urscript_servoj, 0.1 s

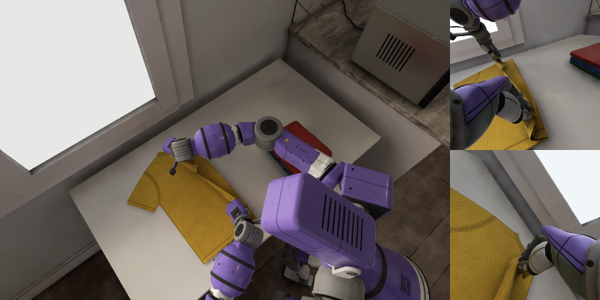R joints 125 29 -96 63 -123 77 -126, 704 -245 76, -14 -22 -97, 94 -33 -6, 0, tips 15 39 125, 21 50 125, 2 47 125, -12 47 122. L joints 101 24 -82 127 44 -69 75, 384 -117 48, -19 -30 -94, -83 55 0, 0, tips 15 -40 125, 22 -51 126, 5 -50 125, -12 -47 122. Torso joints 309. Base. Camera 340 231 1114, 16 -47 -87, -95 -31 -1
servoj([2.1765, 0.5036, -1.6683, 1.0986, -2.1438, 1.3371, -2.1987]) # right
rq_move(255) # right
set_thumb([0.015, 0.039, 0.125]) # right
set_index([0.021, 0.050, 0.125]) # right
set_middle([0.002, 0.047, 0.125]) # right
set_ring([-0.012, 0.047, 0.122]) # right
servoj([1.7550, 0.4253, -1.4310, 2.2091, 0.7649, -1.2036, 1.3077]) # left
rq_move(255) # left
set_thumb([0.015, -0.040, 0.125]) # left
set_index([0.022, -0.051, 0.126]) # left
set_middle([0.005, -0.050, 0.125]) # left
set_ring([-0.012, -0.047, 0.122]) # left
set_torso([0.309])
set_base([0.000, 0.000, 0.0000])

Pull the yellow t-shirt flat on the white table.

servoj([2.1963, 0.5638, -1.6562, 1.1656, -2.1281, 1.3458, -2.2086]) # right
rq_move(254) # right
set_thumb([0.020, 0.072, 0.108]) # right
set_index([0.019, 0.030, 0.116]) # right
set_middle([0.005, 0.038, 0.120]) # right
servoj([1.7690, 0.3822, -1.4350, 2.2169, 0.7427, -1.2748, 1.3566]) # left
set_thumb([0.019, -0.075, 0.107]) # left
set_index([0.019, -0.030, 0.115]) # left
set_middle([0.005, -0.042, 0.120]) # left
set_ring([-0.012, -0.048, 0.122]) # left
